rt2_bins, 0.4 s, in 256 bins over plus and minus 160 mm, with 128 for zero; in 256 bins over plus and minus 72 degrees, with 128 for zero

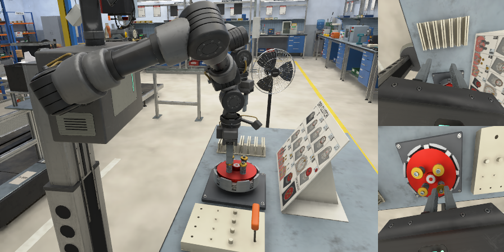R 490 -22 134, 0 0 -100, -1 -100 0, 17. L 520 277 223, 0 0 -100, 90 -43 0, 46. Base. Camera 493 -869 575, -15 92 -36, 99 15 -2

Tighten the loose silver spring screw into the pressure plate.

0 128 128 128 128 128 218 216 128 128 128 128 128 128 149 128 128 128
